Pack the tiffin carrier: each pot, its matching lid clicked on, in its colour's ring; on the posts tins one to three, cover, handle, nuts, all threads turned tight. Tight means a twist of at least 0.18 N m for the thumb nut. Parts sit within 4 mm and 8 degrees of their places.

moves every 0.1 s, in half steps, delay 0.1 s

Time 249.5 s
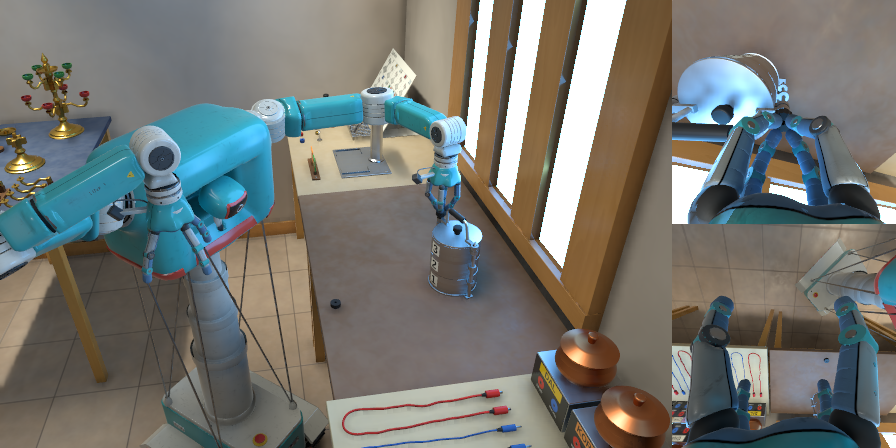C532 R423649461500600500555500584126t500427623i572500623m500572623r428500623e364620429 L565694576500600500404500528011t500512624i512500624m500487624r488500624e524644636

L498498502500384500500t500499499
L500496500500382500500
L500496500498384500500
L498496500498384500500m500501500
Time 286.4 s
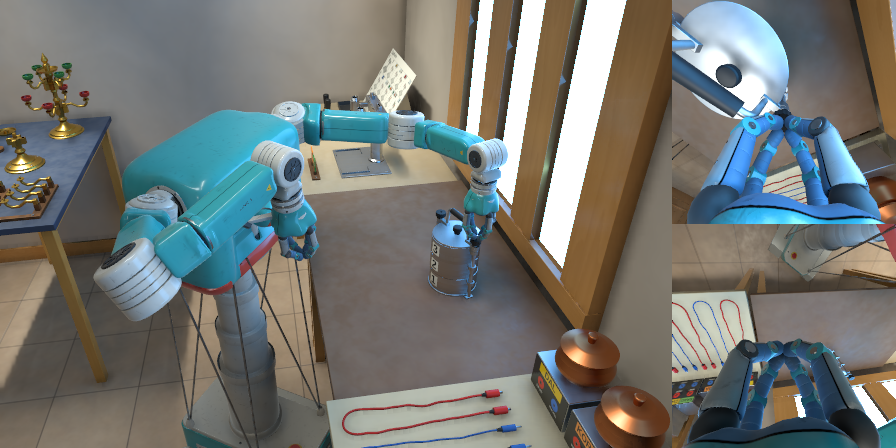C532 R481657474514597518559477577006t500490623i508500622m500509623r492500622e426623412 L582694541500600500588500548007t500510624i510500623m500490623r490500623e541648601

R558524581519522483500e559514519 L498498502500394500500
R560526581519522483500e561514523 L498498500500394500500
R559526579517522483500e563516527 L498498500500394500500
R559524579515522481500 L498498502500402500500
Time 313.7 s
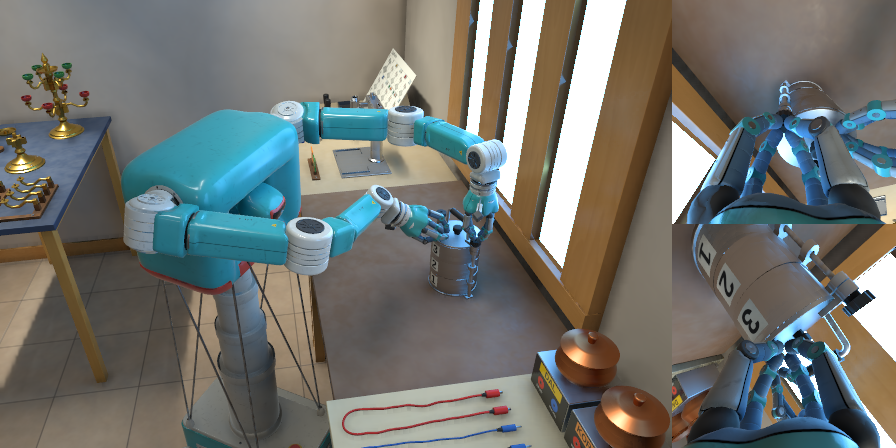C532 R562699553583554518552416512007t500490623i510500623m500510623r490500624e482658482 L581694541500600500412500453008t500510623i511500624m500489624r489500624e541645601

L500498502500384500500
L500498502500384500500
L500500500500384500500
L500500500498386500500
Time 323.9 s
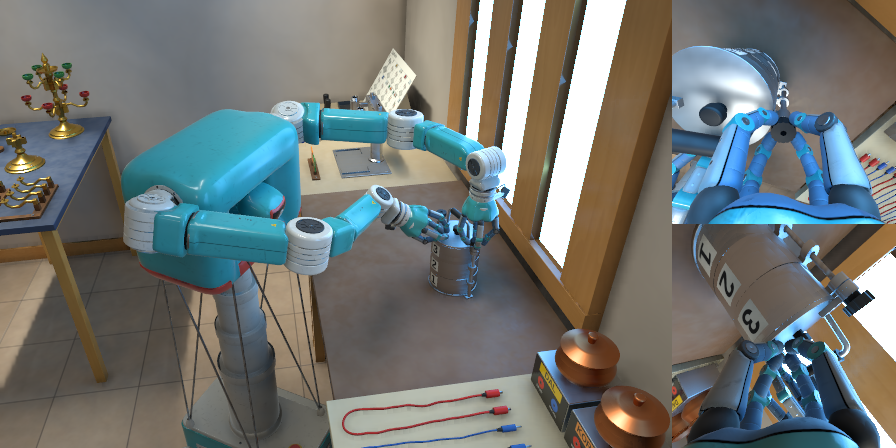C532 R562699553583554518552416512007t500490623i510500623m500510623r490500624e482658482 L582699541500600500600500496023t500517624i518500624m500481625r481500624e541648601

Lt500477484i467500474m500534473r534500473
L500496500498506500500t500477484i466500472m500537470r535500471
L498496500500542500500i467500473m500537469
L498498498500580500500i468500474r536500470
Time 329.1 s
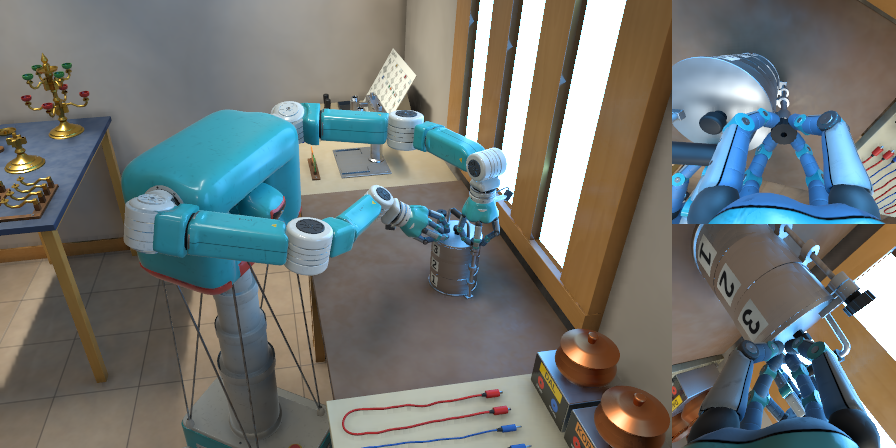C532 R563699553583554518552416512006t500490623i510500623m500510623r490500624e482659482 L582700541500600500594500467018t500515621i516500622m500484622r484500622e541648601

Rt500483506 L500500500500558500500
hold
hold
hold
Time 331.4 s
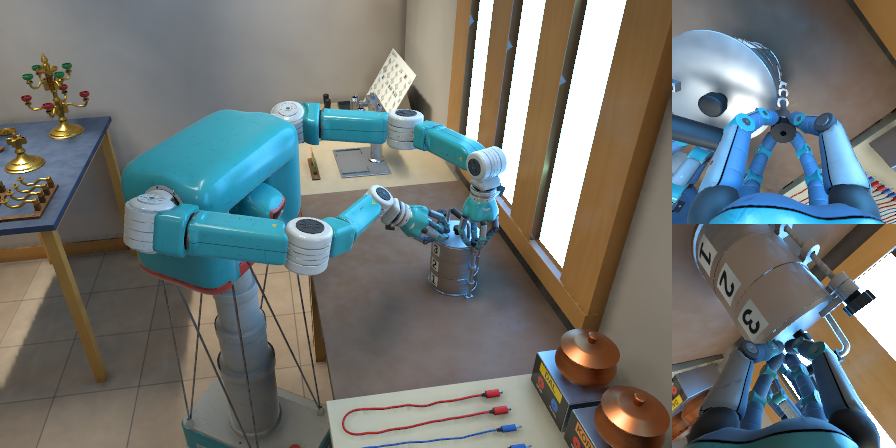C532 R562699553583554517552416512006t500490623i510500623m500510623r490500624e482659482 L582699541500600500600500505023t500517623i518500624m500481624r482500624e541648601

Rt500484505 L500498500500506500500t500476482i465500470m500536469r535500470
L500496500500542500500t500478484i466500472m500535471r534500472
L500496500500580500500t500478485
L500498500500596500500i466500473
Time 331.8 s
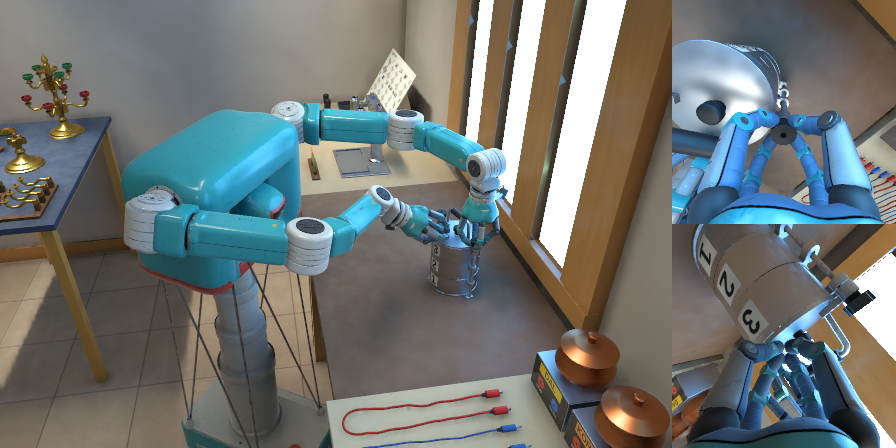C532 R563699553583554518552416512006t500490623i510500623m500510623r490500624e482659482 L582700541500600500599500485019t500515620i516500621m500483622r484500621e541648601

L500500502500592500500
L502500502500560500500
L502500502500522500500
hold
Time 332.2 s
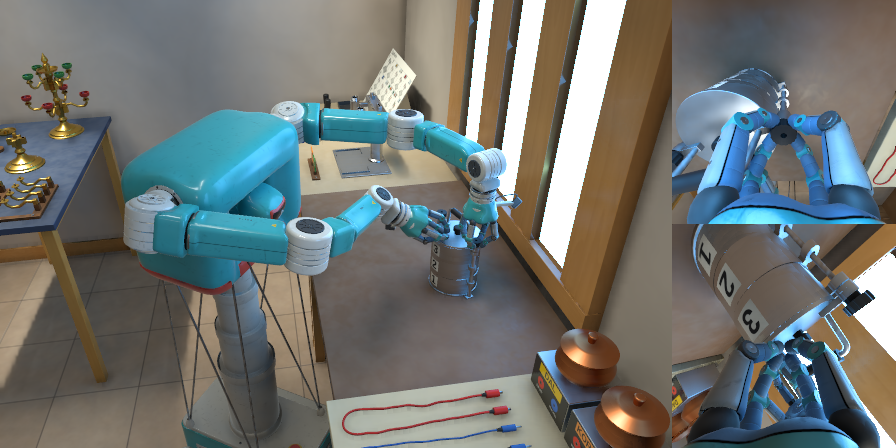C532 R563699553583554518552416512006t500490623i510500623m500510623r490500624e482659482 L582700541500600500578500437019t500515620i516500621m500483622r484500621e541648601

hold
L502496502500508500500t500488494i480500489m500520489r520500489
L502494502500512500500t500501500i499500500m500501500r501500500
L500494502500510498500t500501500i501500500m500499500r499500500
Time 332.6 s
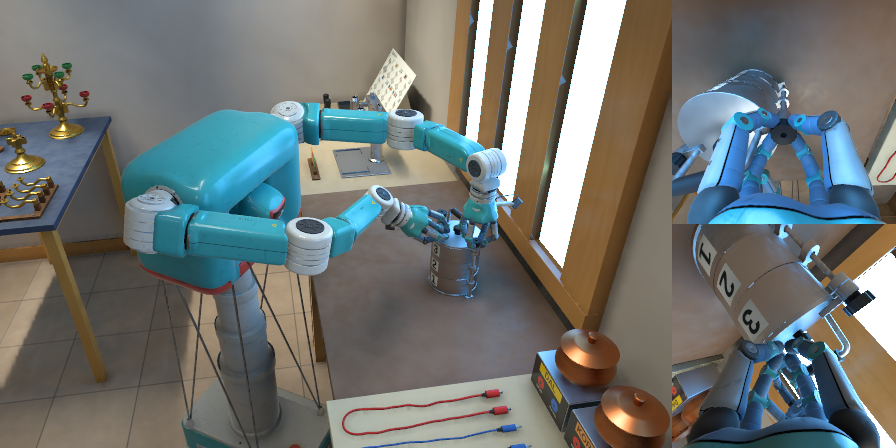C532 R563699553583554518552416512006t500490623i510500623m500510623r490500624e482659482 L582700541500600500576500435020t500516621i516500622m500482622r483500622e541648601

Lt500502500i502500500m500498500r498500500
L500496502500502500500t500502499i502500499r499500499
L500498502500494500500m500499499
Rt500483505 L500498500500456500500r500500499
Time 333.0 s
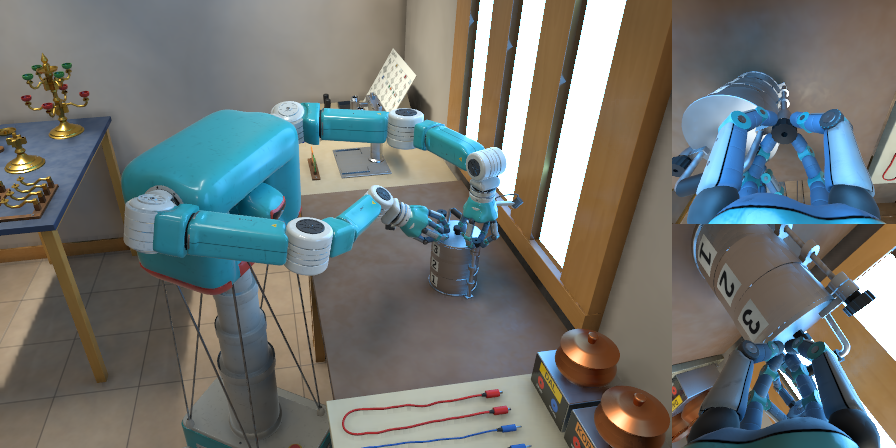C532 R562699553583554518552416512006t500490623i510500623m500510623r490500624e482659482 L582699541500600500574500433026t500519621i519500622m500479623r480500622e541647601

L500498500500416500500t500501503i499500502m500503501r498500501
L500498500500398500500t500494503i492500502m500510501
L500498500500402500500t500493502i491500501r498500501
L500498500500438500500t500500499i498500498m500504497r504500498
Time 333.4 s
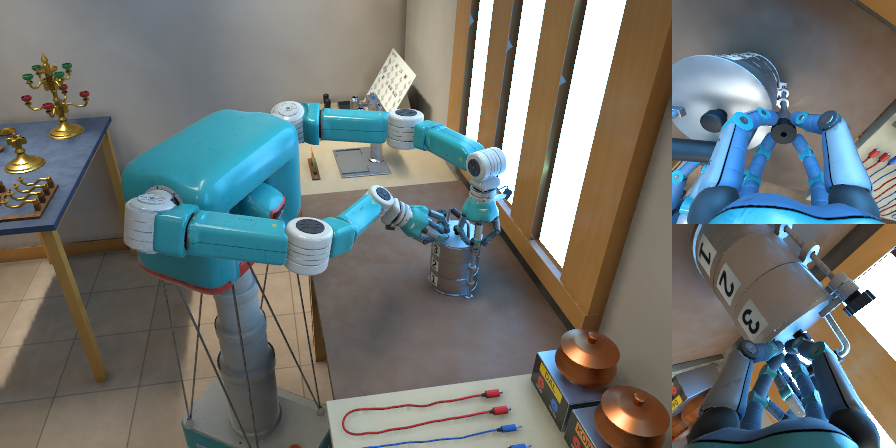C532 R563699553583554517552416512007t500490623i510500623m500510623r490500624e482659482 L582699541500600501599500488023t500517623i517500624m500481624r478500623e541648601

L500500498498478500500t500491493i484500489m500521486r521500490
Lt500481485i471500476m500534472r534500478
L500498496498508500500t500477482i467500471m500538467r537500472
L500498494500542500500t500479484i469500474m500537469r537500472
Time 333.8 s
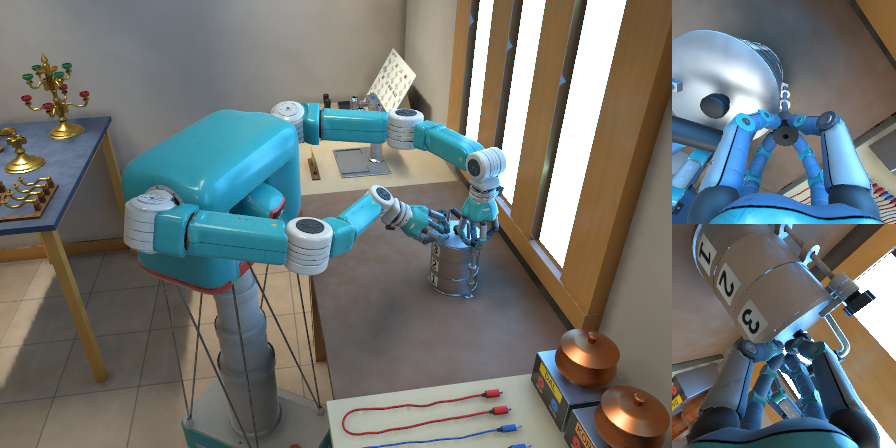C532 R563699553583554517552416512007t500490623i510500623m500510623r490500624e482659482 L582700542500600500600500506018t500514620i513500620m500483622r480500622e541648602

L500498494500580500500t500480486i470500476m500537470
L498498496500598500500
L498500498500596500500i472499478
L498500500500562500500
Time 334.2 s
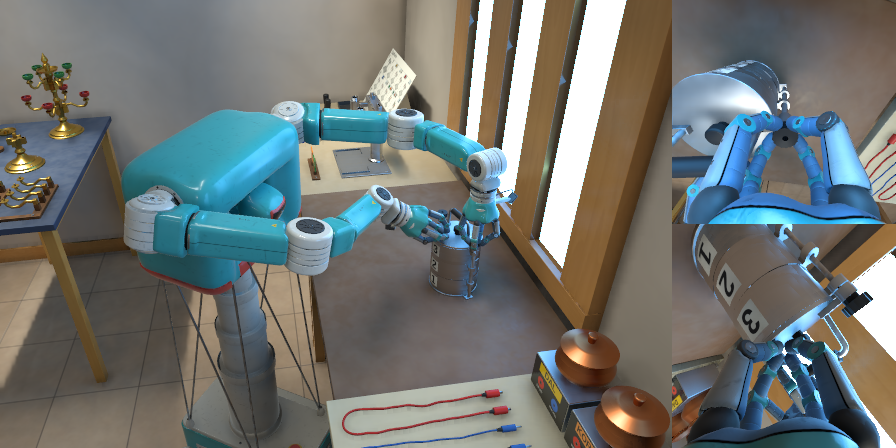C532 R562699553582554518552416512007t500490623i510500623m500510623r490500624e482659482 L582700541500600500588500452017t500513619i511500619m500482622r479500622e541648601

Rt500484506 L498500502502526500500
Lt500482488i473499479m500537471r538499472
Li473499479r538499471
L498500504500502498500i473499479r538499471
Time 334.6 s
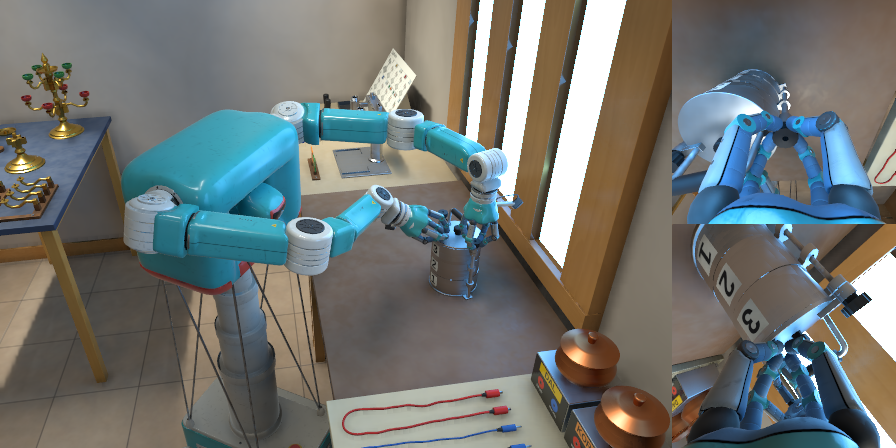C532 R562699553582554518552416512007t500490623i510500623m500510623r490500624e482659482 L582700541499600500578501437017t500513619i511500619m500482622r479500622e541648600

Lt500485490i476499483m499533476r534499477
L498498504500506500500t500493496i489499494m500516492r516499493
L500494504502512500500t500501500i501500500m500500501r500500501
Lt500502500i501500500m500499500r499500500
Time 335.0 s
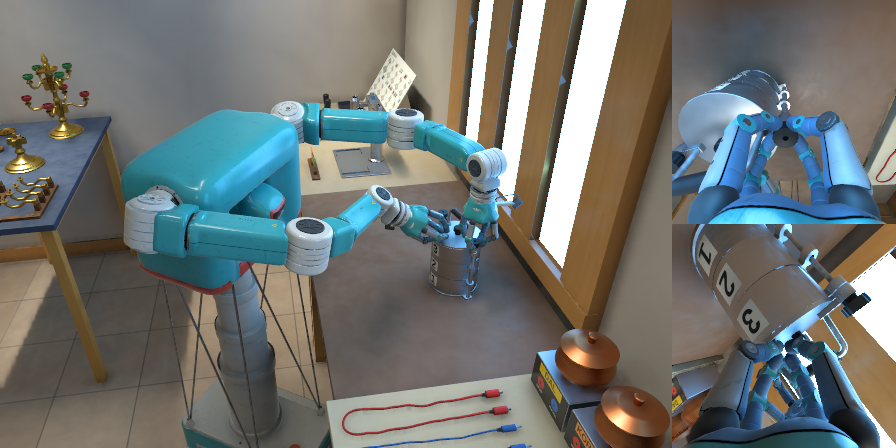C532 R562699553582554518552416511007t500490623i510500623m500510623r490500624e482659482 L582700541500600500576500435018t500513620i512500620m500482622r478500622e541648601

Lt500502500i502500500m500498500r498500500
L498498502500502500500m500499499
L500498502500500500500t500501499i501500499m500499499
L500498502500466500500
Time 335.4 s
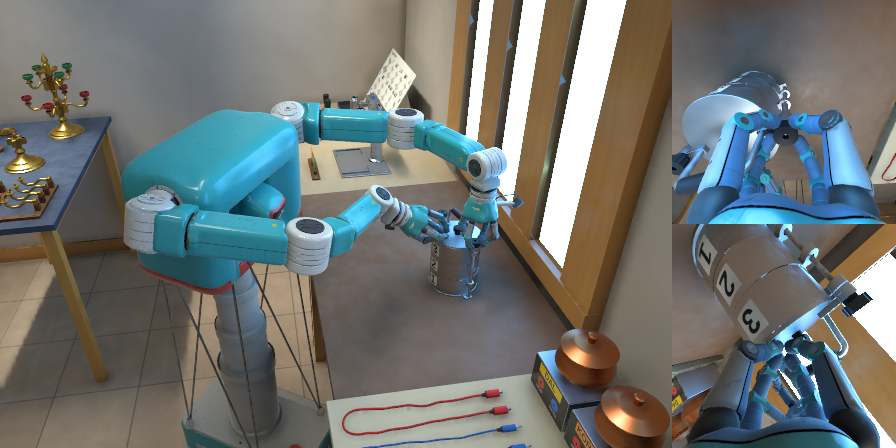C532 R562699553583554518552416511007t500490623i510500623m500510623r490500624e482659482 L582699541500600500574500433023t500516620i515500621m500480623r476500623e541647601

L500498502500422500500t500506503i503500503m500501501r501500501
L500498500500400500500t500507503i496500503m500509501r510500500
L500498500500398500500t500506503m500501501r511500500
L500498498500430500500i496500501m500498500r507500500e498510500
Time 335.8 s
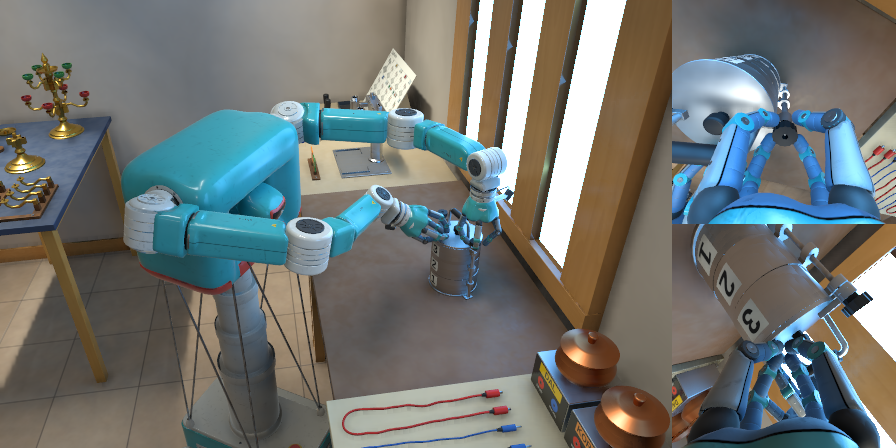C532 R562699553583554518552416512007t500490623i510500623m500510623r490500624e482659482 L582699541500600500599500484029t500522622i515500623m500480624r478500624e541647601

L502500500500472498500t500498499i495500497m500508496r506500497
L500500500500494500500t500485493i479500486m500526486r523500486
L500500500500502500500t500475486i466500472m500539473r535500473
L502500500500534500500t500475484i463500466m500542466r539500467
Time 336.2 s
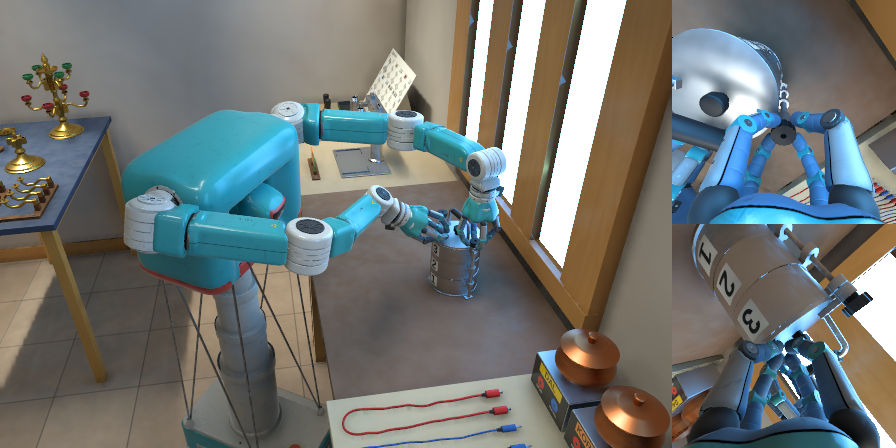C532 R562699553583554518552416512007t500490623i510500623m500510623r490500624e482659482 L582699541500600500600500506021t500515619i514500623m500481623r481500623e541649601

L500500500500574500500t500482488m500542466r539500468
L500500500500596500500i465500469r539500468
L500502502500596500500r539500469
L502502502500566498500m500539468r539500468
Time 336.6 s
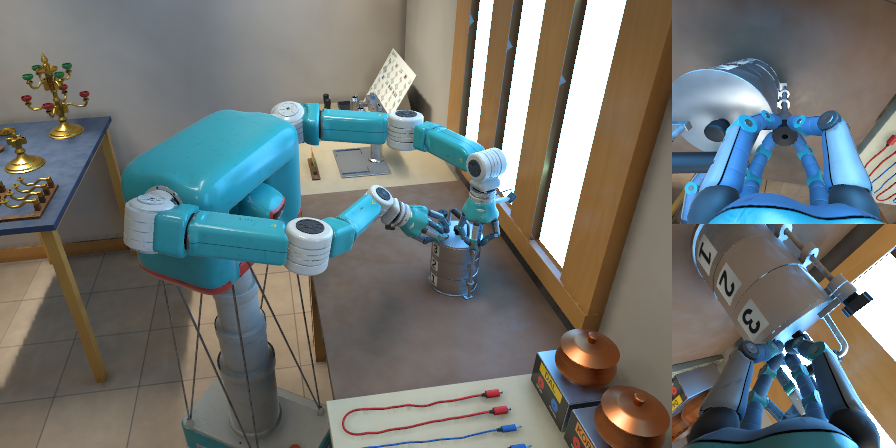C532 R562699553583554518552416511007t500490623i510500623m500510623r490500624e482659482 L582700541500600500589500454018t500514619i513500622m500483623r481500623e541648601

Rt500484505 L502502502500528498500t500481487r539500469
hold
hold
L502498502502510500500t500488493i476500484m500526484r527500484
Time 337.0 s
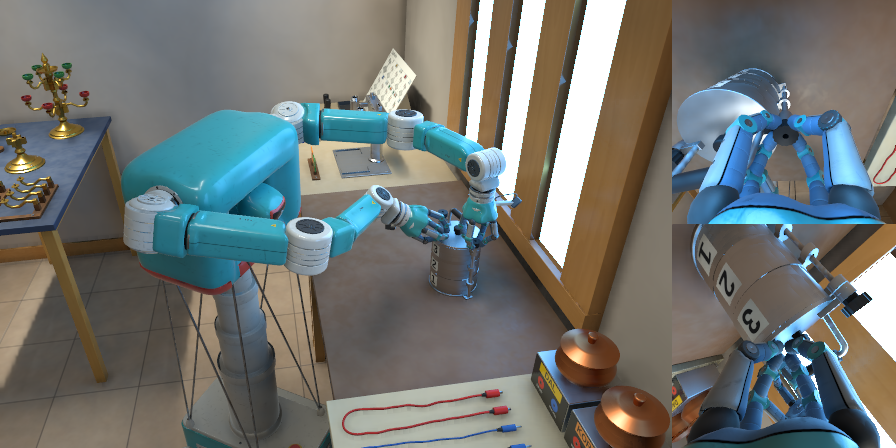C532 R562699553583553518552416511007t500490623i510500623m500510623r490500624e482659482 L582700541500600500578500438018t500515619i513500622m500483623r481500623e541648601

L502496502502514500500t500498499i495500498m500505498r505500498
L502496502500512500500t500501500i501500500m500499500r499500500
Lt500502500i502500500m500498500r498500500
Lt500503500i503500500m500498500r498500500
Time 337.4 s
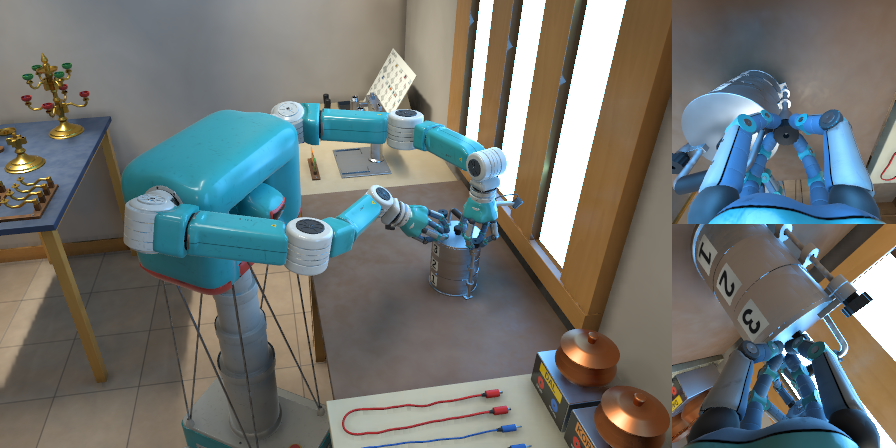C532 R562699553583554518552416511006t500490623i510500623m500510623r490500624e482659482 L582699541500600500574500433023t500517620i514500622m500481623r478500624e541648601

L500498500500494498500
L502498502500456498500m500499499r500500499
L500498502500416500500t500502504i497500501m500505500r505500500
L500498500500398502500t500495503r512500500
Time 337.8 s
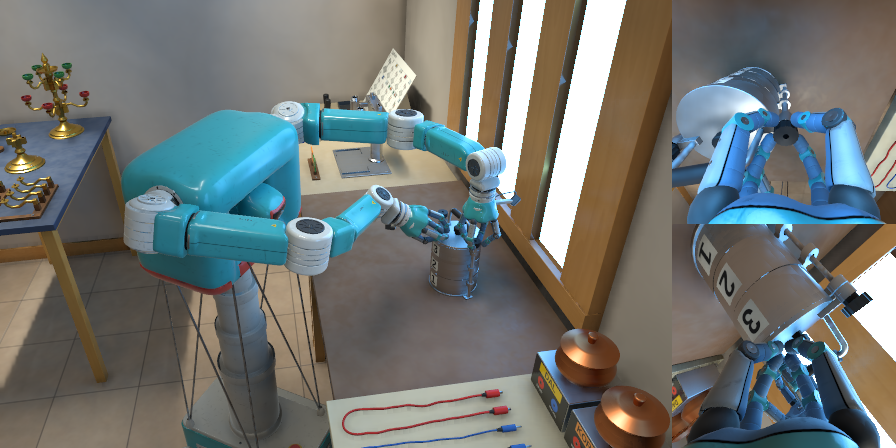C532 R562699553583554518552416511007t500490623i510500623m500510623r490500624e482659482 L582699541500600500587500451027t500519620i516500622m500479623r477500623e541648601

L500498500500402500500t500493502i496500500m500505500r501500499
L502500500500438500500t500496499i496500498m500506497r506500497
Lt500493495i483500490m500520490r520500489
Lt500484488i470500478m500534477r535500478
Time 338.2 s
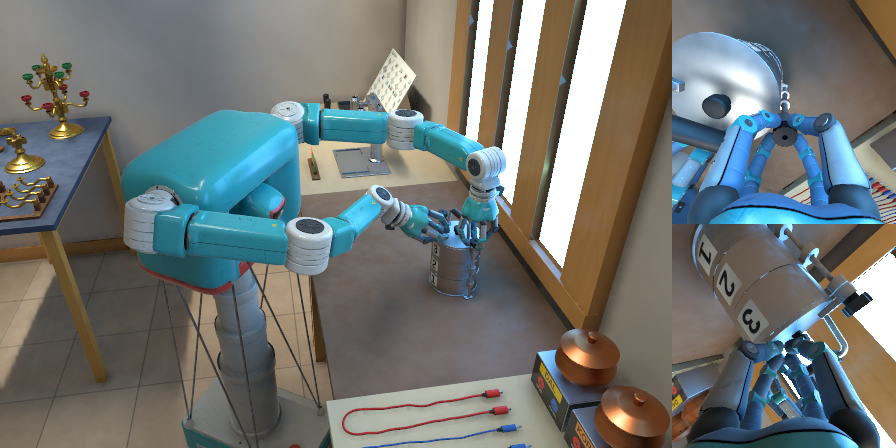C532 R562699553583554517552416512007t500490623i510500623m500510623r490500624e482659482 L582699542500600500600500504022t500515623i514500623m500480624r478500624e541648601

L502498496500506500500t500478483i464500468m500541466r542500467
L502498496500542498500t500480485m500540467
L500498494498580498500i466500470r542500467
L500500496500598500500t500483487i468500471r541500467
